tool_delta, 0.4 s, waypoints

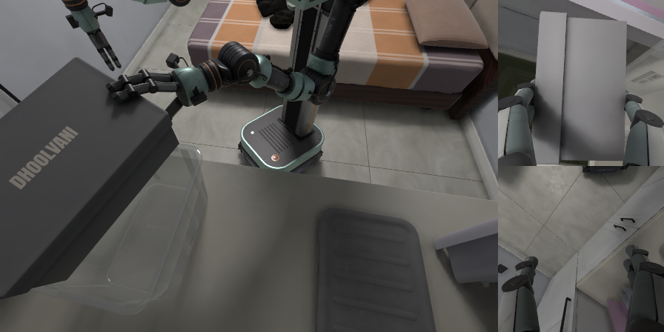R -502 458 729, 0 100 0, 57 0 -82, 126, tips 0 -75 146, 12 74 147, -12 74 147. L -227 314 312, -83 2 -56, -12 97 21, 116, tips 0 67 147, 12 -65 148, -12 -67 147. Camera 731, -3 86 51, 100 3 0

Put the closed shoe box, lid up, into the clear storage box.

R500500500500500500500 L519452543470471490485t500478503i500517503m500513504
